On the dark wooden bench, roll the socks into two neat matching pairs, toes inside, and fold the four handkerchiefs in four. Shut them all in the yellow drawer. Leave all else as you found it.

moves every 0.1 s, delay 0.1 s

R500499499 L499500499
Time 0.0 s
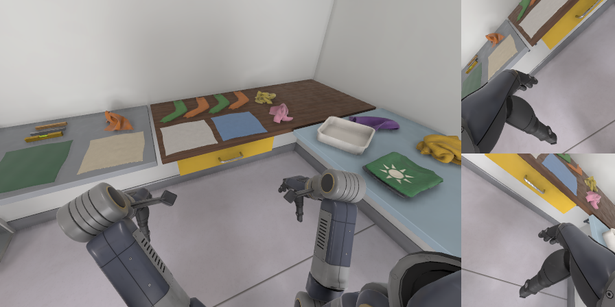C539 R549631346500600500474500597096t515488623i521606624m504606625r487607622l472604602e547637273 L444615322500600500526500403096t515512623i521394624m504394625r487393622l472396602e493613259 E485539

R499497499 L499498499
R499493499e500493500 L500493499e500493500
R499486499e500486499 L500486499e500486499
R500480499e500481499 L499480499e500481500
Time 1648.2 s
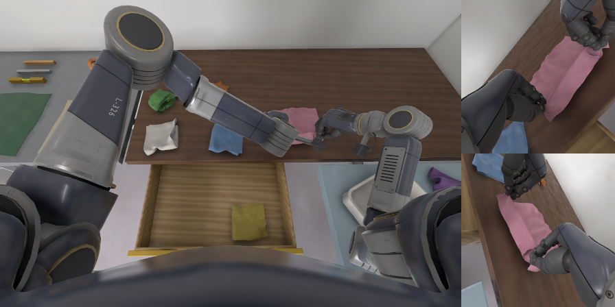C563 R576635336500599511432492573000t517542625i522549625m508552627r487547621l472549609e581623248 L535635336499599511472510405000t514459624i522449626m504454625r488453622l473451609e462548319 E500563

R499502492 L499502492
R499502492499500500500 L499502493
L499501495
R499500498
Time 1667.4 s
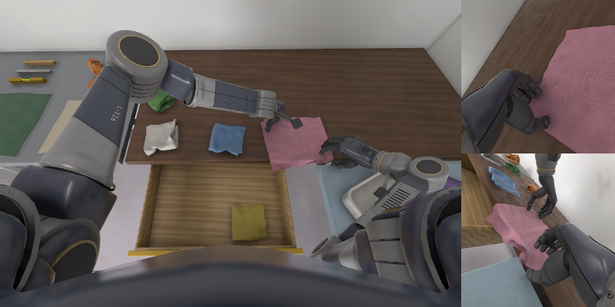C563 R582643319478595524436467570042t515518625i521575626m504575625r488576622l473578609e561628243 L538646357500600500445500417044t515483624i521424625m504423625r488423622l472421609e456555321 E500563

R498487503498504499500e503499500 L499484496500498500500e500488500
R499488504498505498500 L499485495500497501500
R499492506497506497500 L499490492500496501500
R499495508495507497500 L499494490500494500500
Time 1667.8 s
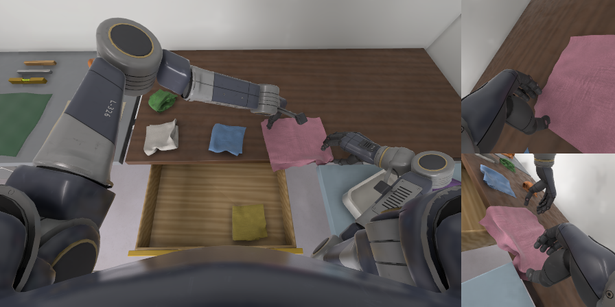C563 R582638321482596523440471575042t515518625i521575626m504575625r488576622l473578609e562628243 L538640355500600500449500414044t515483624i521424625m504423625r488423622l472421609e456550321 E500563

R499497511494510496500 L498497487500491500500
R499499515493512496500 L497499483500488500500
R499499517492513496500 L497500479500487500500e510497498
R500499518492513495500 L497499477500487500500
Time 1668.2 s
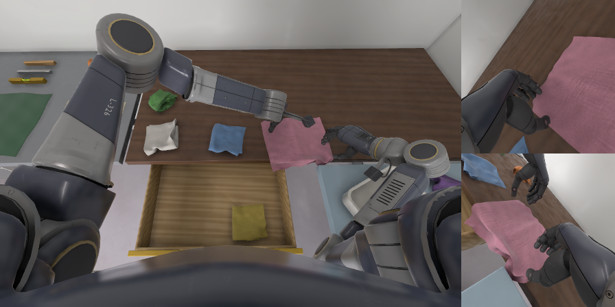C563 R582637327490598515452482586042t515518625i521575626m504575625r488576622l473578609e565628244 L537639349500600500462500407044t515483624i521424625m504423625r488423622l472421609e458549320 E500563

R500499517494512495500 L497499478500488500500
R499500515495511496500 L497500481500489500500
R498502511495509497500 L497502484500492500500
R498504508496506498500 L498503488500494500500
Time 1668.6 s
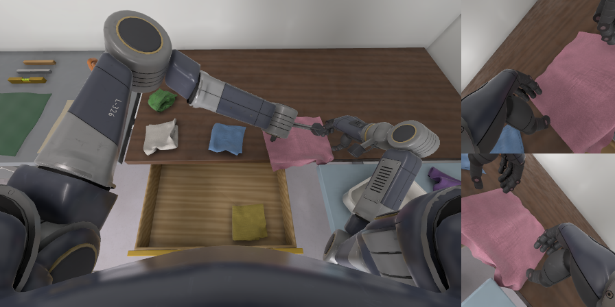C563 R583637334498600505467494594042t515518625i521575626m504575625r488576622l473578609e570626247 L536638340500600500479500402044t515483624i521424625m504423625r488423622l472421609e462549319 E500563

R499507506497504499500 L499506491500496500500
R500510504498503499500 L499508492500497500500
R499510502499502499500 L498509494500498500500e505503499
R498508501499502500500 L498508495500498500500
